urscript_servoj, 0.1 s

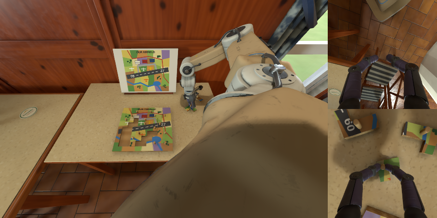R joints 89 74 -126 101 -66 -17 -35, 230 -557 28, -12 -25 -96, -89 46 0, 6, tips 0 -11 146, 0 12 146. L joints 111 65 -118 130 -77 0 124, 279 372 148, 0 0 -100, -87 49 0, 18, tips 0 17 146, 0 -17 146. Torso joints 530. Base. Head -51 52. Camera 66 -59 612, 39 -48 -79, -78 -63 0
servoj([1.5578, 1.2944, -2.1904, 1.7620, -1.1596, -0.2926, -0.6127]) # right
rq_move(242) # right
set_thumb([0.000, -0.011, 0.146]) # right
set_index([0.000, 0.012, 0.146]) # right
servoj([1.9317, 1.1304, -2.0672, 2.2735, -1.3374, -0.0042, 2.1623]) # left
rq_move(219) # left
set_thumb([0.000, 0.017, 0.146]) # left
set_index([0.000, -0.017, 0.146]) # left
set_torso([0.530])
set_base([0.000, 0.000, 0.0000])
set_head([-0.8898, 0.9070])

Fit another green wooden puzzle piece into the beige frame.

servoj([1.6230, 1.3280, -2.1578, 1.8139, -1.2610, -0.2802, -0.5797]) # right
rq_move(255) # right
set_thumb([0.000, 0.001, 0.141]) # right
set_index([0.000, -0.005, 0.140]) # right
set_base([0.000, 0.000, 0.0001])
set_head([-0.8873, 0.9069])
